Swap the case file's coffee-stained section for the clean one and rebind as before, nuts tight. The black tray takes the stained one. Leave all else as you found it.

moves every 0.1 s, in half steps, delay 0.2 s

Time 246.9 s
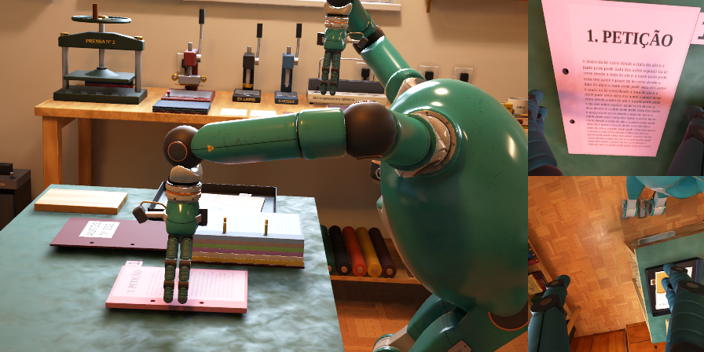C515 R547568739500600500479500402126t500425646i512574647m488574647e577541800 L471632556500600500499500600126t500598629i512402632m488402632e544558543

L500512500
hold
hold
hold
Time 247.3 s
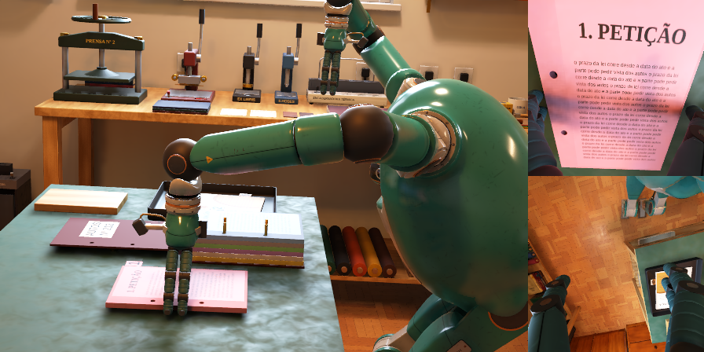C515 R547568739500600500479500402126t500425646i512574647m488574647e577541800 L471636556500600500499500600126t500598629i512402632m488402632e543560543

L500500500500498500500t500493505i500506503m500508505
Lm500511506
L500502500i500506503m500506503
Lt500496503i500506504m500497497
Lt500496503m500506504
Lt500483509i500514507m500518509
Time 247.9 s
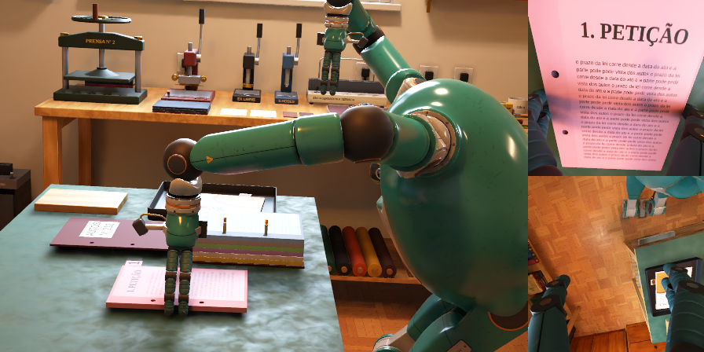C515 R547568739500600500479500402126t500425646i512574647m488574647e577541800 L471637556500600500498500600126t500593633i512409635m488409635e543560543

Lt500470512i500525510m500529512
Lt500465513i500528511m500529512
L500504500t500465513m500529512
Lm500529511
Li500527510
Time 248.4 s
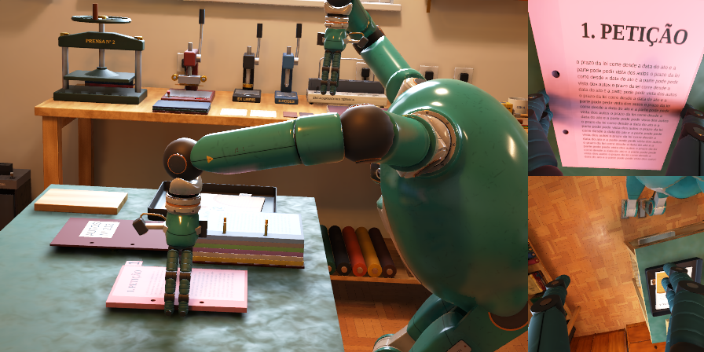C515 R547568739500600500479500402126t500425646i512574647m488574647e577541800 L471636556500600500498500600126t500590635i512412637m488411637e543560543

Lt500466512m500528511
Lt500468512i500525510m500527511
L500504500
L500502500t500469512i500524510m500525511
L500500500t500470511m500525510
L500498500t500471511i500523509m500524510
L500496500
L500490500m500523510
L500480500
L500470500
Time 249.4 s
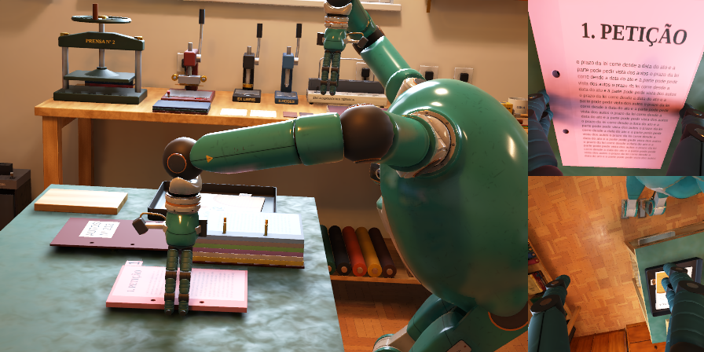C515 R547568739500600500479500402126t500425646i512574647m488574647e577541800 L471636556501600500498500600126t500590635i512412637m488411637e543560543

L502452501
L503434503
L506422513
L511418524
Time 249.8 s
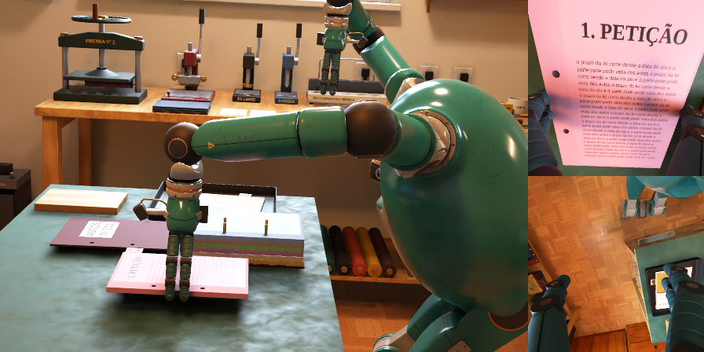C515 R547568739500600500479500402126t500425646i512574647m488574647e577541800 L471628556500600500498500600126t500590635i512412637m488411637e544558543

L520422542
L527432559500502500500
L534450574
L539468585
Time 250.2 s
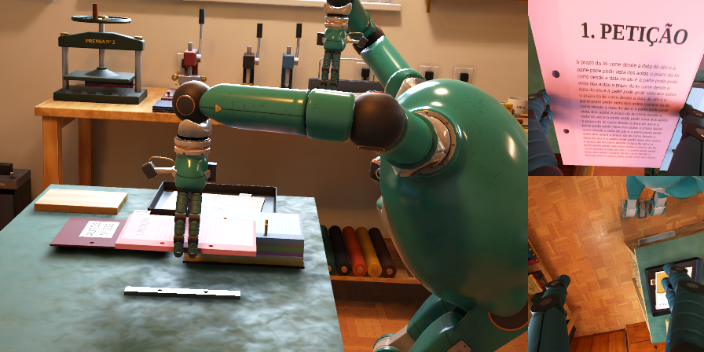C515 R547568739500600500479500402126t500425646i512574647m488574647e577541800 L474611563500600500498500600126t500590635i512412637m488411637e546554543

L541484592
L542494596
L543500598502502499500
L542500596
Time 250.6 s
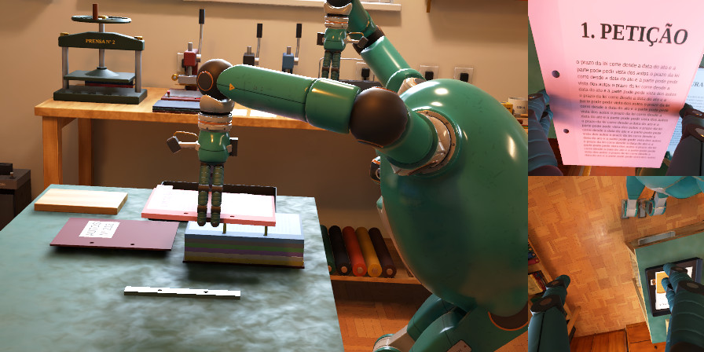C515 R547568739500600500479500402126t500425646i512574647m488574647e577541800 L483605581500600500499500600126t500590635i512412637m488411637e547553543

L542498596
L542500594e455518517
L538510583499502498500e454516520
L530518568
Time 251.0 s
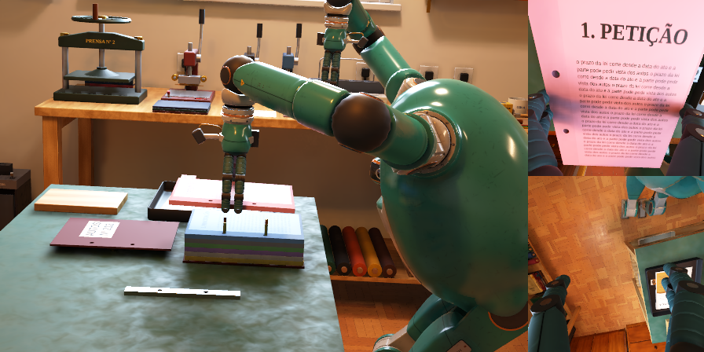C515 R547568739500600500479500402126t500425646i512574647m488574647e577541800 L492605602500600500500500600126t500590635i512412637m488411637e542556545

L518526541
L507526517
L501516502
L500504500
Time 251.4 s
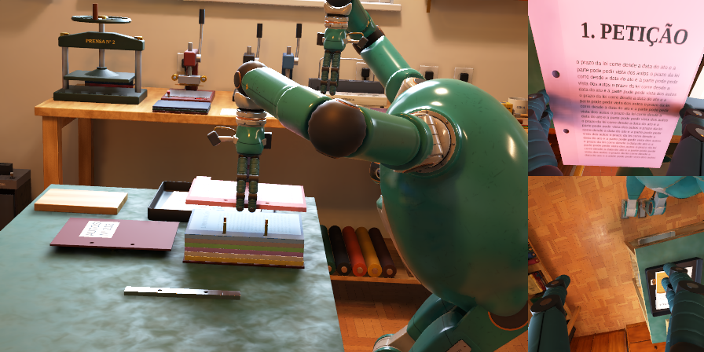C515 R547568739500600500479500402126t500425646i512574647m488574647e577541800 L497610614500600499500501600126t500590635i512412637m488411637e533559549

hold
Li500524510m500522509
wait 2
L499506498502500499500
L499514498
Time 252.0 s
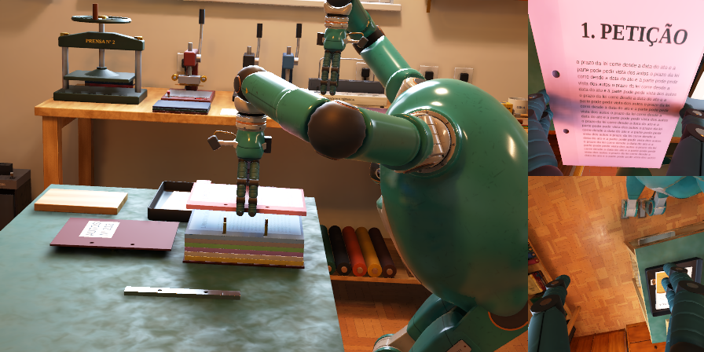C515 R547568739500600500479500402126t500425646i512574647m488574647e577541800 L497611615500600500500500600126t500590635i512412637m488411637e533560549

L500516500
L500516500
L500514500
L500512500
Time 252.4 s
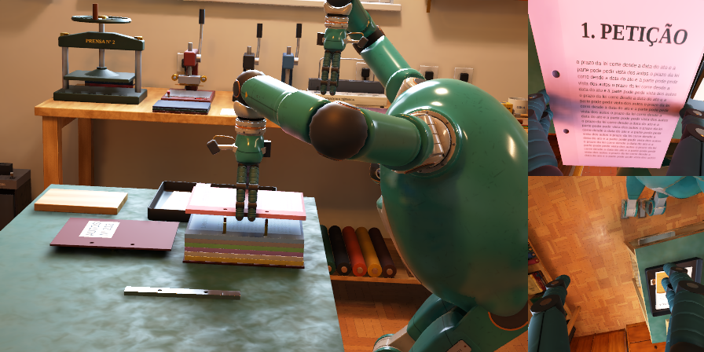C515 R547568739500600500479500402126t500425646i512574647m488574647e577541800 L497613614501600500500500600126t500590635i512412637m488411637e533560549

hold
hold
hold
hold
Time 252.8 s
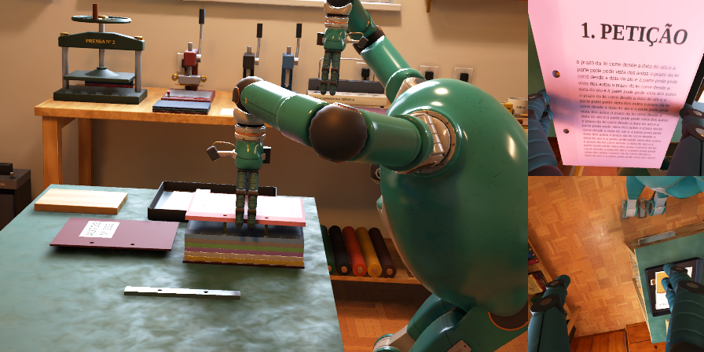C515 R547568739500600500479500402126t500425646i512574647m488574647e577541800 L497616614501600500500500600126t500590635i512412637m488411637e533561549

hold
L500500500
L500502500
L502506499
L502510499
L500516500
L500520500
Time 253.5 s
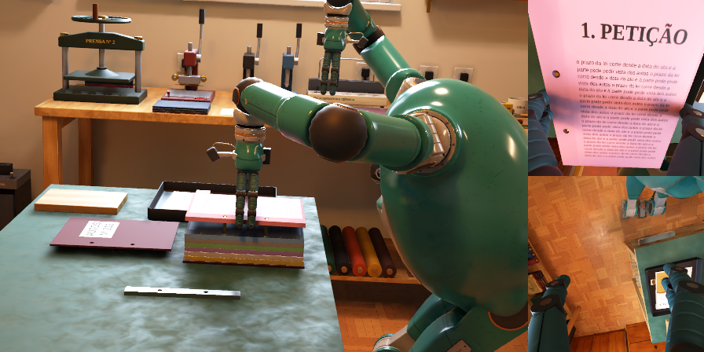C515 R547568739500600500479500402126t500425646i512574647m488574647e577541800 L497617614501600500500500600126t500590635i512412637m488411637e533561548

L500520500
L500516500
L500510500
Li500525510m500521509
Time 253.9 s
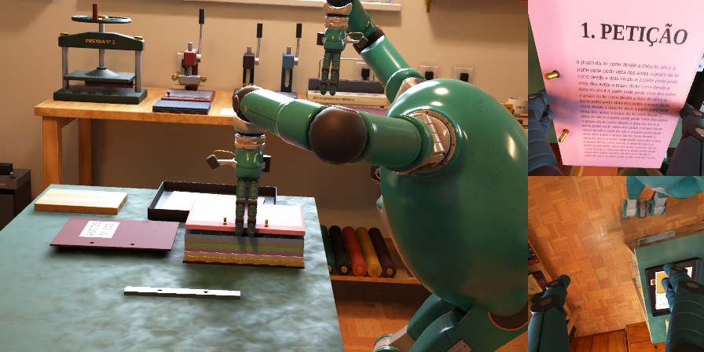C515 R547568739500600500479500402126t500425646i512574647m488574647e577541800 L497621614501600500500500600126t500590635i512412637m488411637e533562548

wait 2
L500500500t500486507i500512506m500510505
Lt500499500i500500501m500500501
Lt500501499i500498499m500498499
L501500502t500502498i500497499m500498498
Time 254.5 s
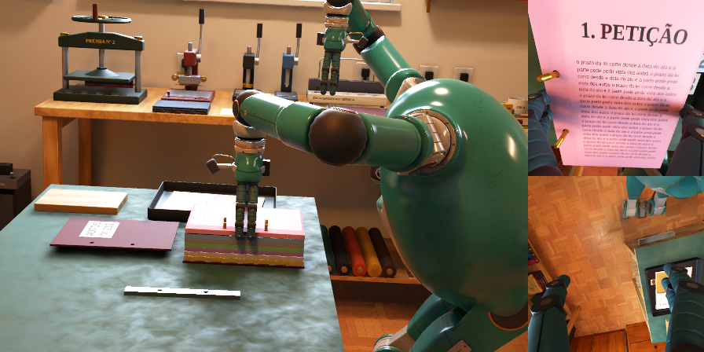C515 R547568739500600500479500402126t500425646i512574647m488574647e577541800 L497623614501600500500500600126t500591635i512412637m488411637e533562548

Lt500504497i500496498m500497498
L500498500t500508493i500490494m500490494
L500488500t500509493i500491494m500489493
L500472500t500506495i500493495m500493495
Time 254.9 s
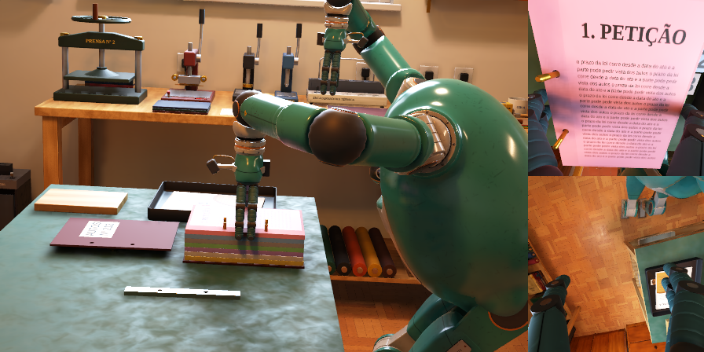C515 R547568739500600500479500402126t500425646i512574647m488574647e577541800 L497623614501600500500500600126t500593633i512408635m488408635e533562548

L500448500m500497498
L494434500t500501499
L461440503
L427458506500500500500
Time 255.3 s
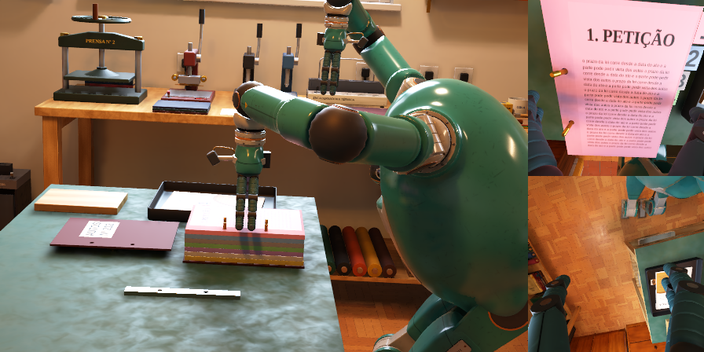C515 R547568739500600500479500402126t500425646i512574647m488574647e577541800 L497617614501600500500500600126t500601626i512399630m488399629e533561548

L405480509e445518539
L395494510
L393498510
L393500510499498502500
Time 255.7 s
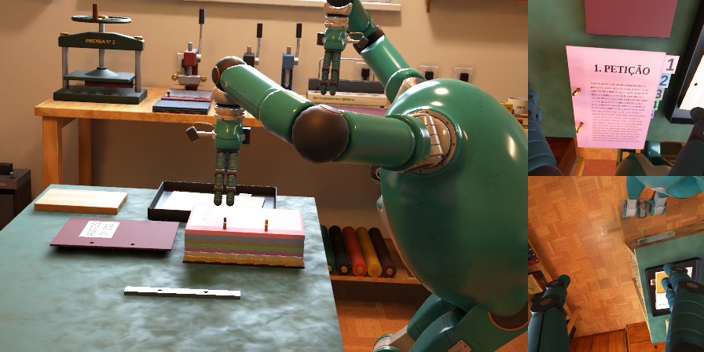C515 R547568739500600500479500402126t500425646i512574647m488574647e577541800 L484607615501600501500499600126t500602626i512399630m488397629e525563554

L390500509
L390502509
L395510510
L398520508
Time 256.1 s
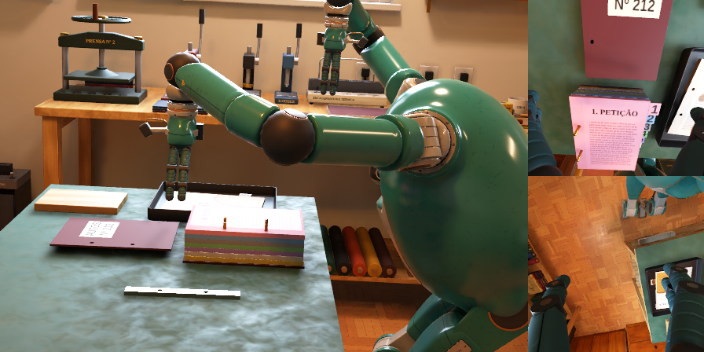C515 R547567739500600500479500402126t500425646i512574647m488574647e577541800 L461607617501600500500500600126t500602626i512399630m488398629e512567567

L410540507
L427560506
L449574504e484524538
L470576503e493526519
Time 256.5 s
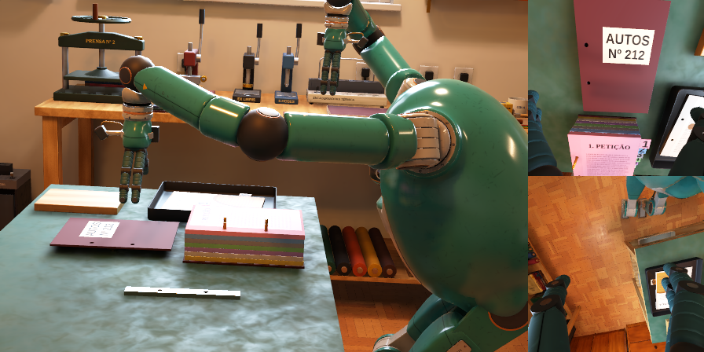C515 R547568739500600500479500402126t500425646i512574647m488574647e577541800 L440611619501600500500500600126t500602626i512399630m488398629e502570583

L485560500501498502500
L494540500
L498520501
hold
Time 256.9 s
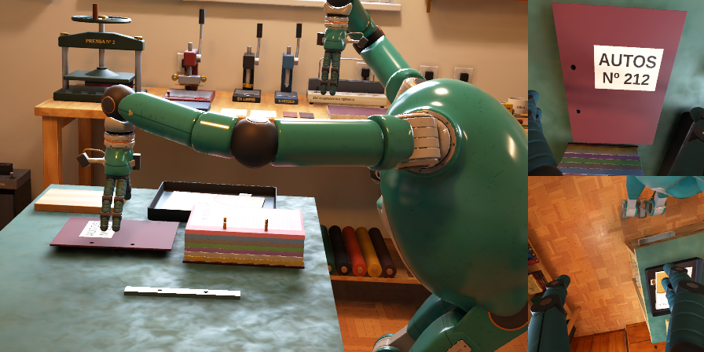C515 R547568739500600500479500402126t500425646i512574647m488574647e577541800 L432626620501600500499500600126t500602626i512399630m488398629e500575589

hold
hold
hold
L500508500
L500520500
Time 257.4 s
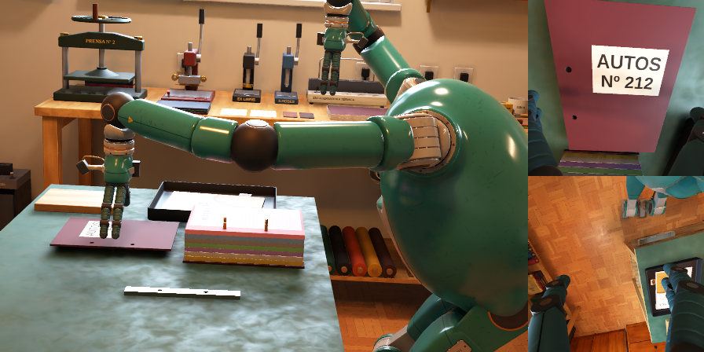C515 R547568739500600500479500402126t500425646i512574647m488574647e577541800 L432628620500600500499500600126t500602626i512399630m488398629e500577589

L500532500
L500538500500502500500
L500534500
L500524500
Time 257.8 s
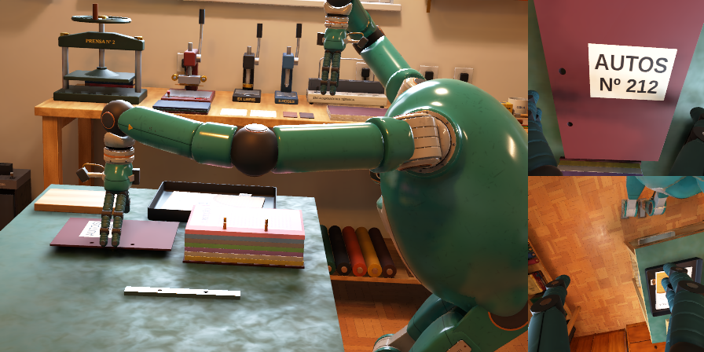C515 R547568739500600500479500402126t500425646i512574647m488574647e577541800 L432633620500600500499500600126t500602626i512399630m488398629e500579589

L498512501
hold
L500500500
hold
